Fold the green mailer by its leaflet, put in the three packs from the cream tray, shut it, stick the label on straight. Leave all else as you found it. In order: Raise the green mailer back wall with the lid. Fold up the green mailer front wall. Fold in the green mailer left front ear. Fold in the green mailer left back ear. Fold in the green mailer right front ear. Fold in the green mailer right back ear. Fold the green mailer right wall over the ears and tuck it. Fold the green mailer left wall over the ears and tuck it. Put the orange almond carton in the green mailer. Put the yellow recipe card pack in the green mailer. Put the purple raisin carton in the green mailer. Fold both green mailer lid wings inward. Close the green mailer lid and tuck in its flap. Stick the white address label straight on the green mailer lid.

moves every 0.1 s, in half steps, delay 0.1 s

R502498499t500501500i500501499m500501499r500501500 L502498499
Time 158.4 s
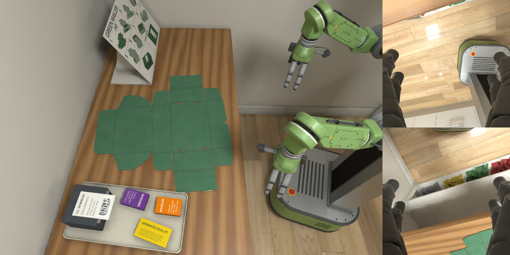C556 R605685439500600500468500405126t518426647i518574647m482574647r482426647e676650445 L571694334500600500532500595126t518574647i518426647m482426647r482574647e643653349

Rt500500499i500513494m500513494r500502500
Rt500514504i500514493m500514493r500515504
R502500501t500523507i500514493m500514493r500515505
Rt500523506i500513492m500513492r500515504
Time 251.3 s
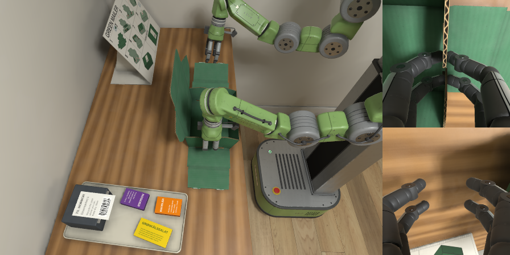C556 R523700481486596476499476403055t518465646i518535646m482535646r482465647e600667471 L518709369500600500496500400000t518505645i518491645m482493641r482507641e591672362

L502514504t501492496
L502520504500500502500t501490494e504512502
L500526506500500502500t501489494e508512502
L500528506500500502500t501489494
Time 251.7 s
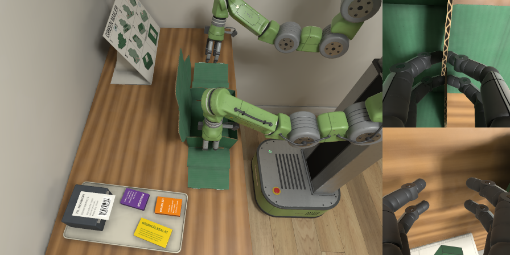C556 R523700481485596476499476403055t518465646i518535646m482535646r482465647e600667471 L518711370497600500496500400000t518504644i518490646m482493641r482507641e592674362

L502528506500500502500
L502526504500500504500
L502524504
L504522502
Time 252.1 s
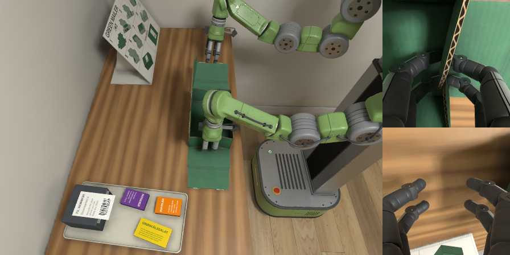C556 R524700481485596476499476403055t518465646i518535646m482535646r482465647e600667471 L518714372494600500496500400000t519503644i518489646m482493641r482507641e594677363

Lt500500501
hold
hold
Lt500497499
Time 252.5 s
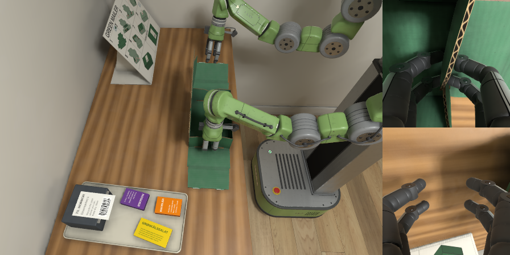C556 R524700481485596476499476403055t518465646i518535646m482535646r482465647e600667471 L518714372494600501496500400000t518505645i518490645m482494640r482507641e594677363

R500500496 L504520498500500500500t500496498
R498504484496498500500 L504520498500500510500t500494497
R497508470490498500500 L504518498500500522500
R497510456486498502500 L506518498501502536500t500497499
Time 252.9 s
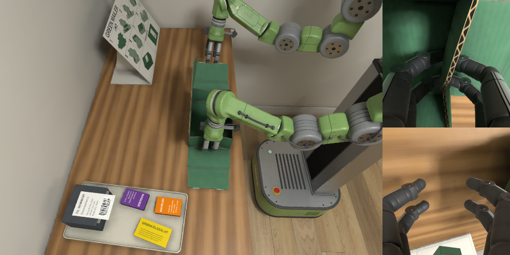C556 R523701478485595473499472404055t518465646i518535646m482535646r482465647e600668471 L518714372486599501496500400000t519504644i518490645m482493641r482508641e597681363

R495508446484498502500 L506516498501502548500t500495498
R495494444 L506516500503500546500t499494498
R497478448496500500500 L504518500503500536500t499492498
R497468450 L502520500500500520500t499491498
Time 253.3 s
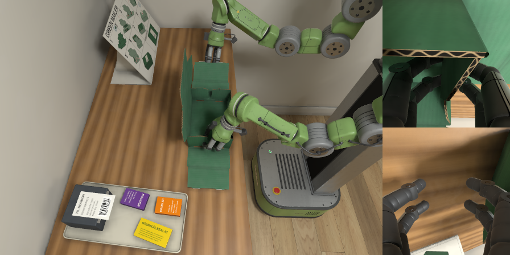C556 R523700467485593466501466406055t518465646i518535646m482535646r482465647e601670468 L518712372458591502495500400000t518504644i518490644m482494641r482508642e612690361

R497468454 Lt499491498
R495472462 L498522500500500504500
R495480474
R498488486
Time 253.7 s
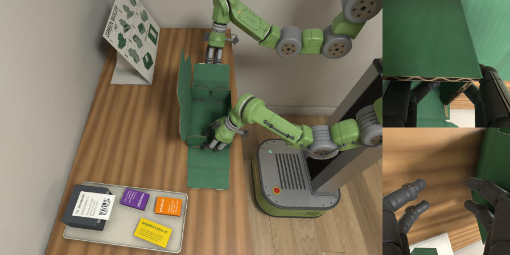C556 R522694459485593466500465406055t518465646i518535646m482535646r482465647e600668465 L518712372455589502495500400000t518503645i518489645m482494641r482508642e614691361

L498522502
Rm500501500
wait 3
R496502500
R494504500502500500500m500501501
